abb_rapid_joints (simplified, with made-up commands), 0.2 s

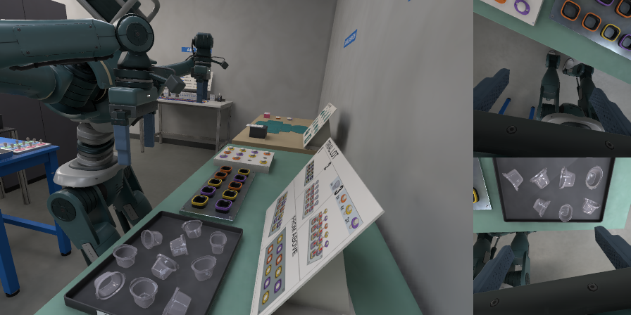R joints 55 100 -35 132 -72 101 -143, 270 -376 257, 0 0 -100, 0 -100 0, 110. L joints 113 53 -80 129 -61 102 -100, 302 182 312, 0 0 -100, 0 -100 0, 110. Torso joints 439. Base. Camera 477 -857 414, -2 95 -31, 100 4 7
T_ROB_R: MoveAbsJ [55.1,100.2,-35.0,132.3,-71.6,100.9,-143.3], v10, fine, tool0;
T_ROB_R: g_MoveTo 110.0;
T_ROB_L: MoveAbsJ [113.3,53.4,-80.4,128.7,-60.9,102.4,-100.1], v10, fine, tool0;
T_ROB_L: g_MoveTo 110.0;
Set_torso [438.7];
Set_base [0.0,0.0,0.0];

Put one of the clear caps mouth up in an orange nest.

T_ROB_R: MoveAbsJ [55.1,100.3,-34.9,132.4,-71.6,100.9,-143.2], v40, fine, tool0;
T_ROB_L: MoveAbsJ [113.3,53.5,-80.4,128.8,-60.8,102.4,-100.1], v20, fine, tool0;
Set_base [3.7,-4.5,0.4];
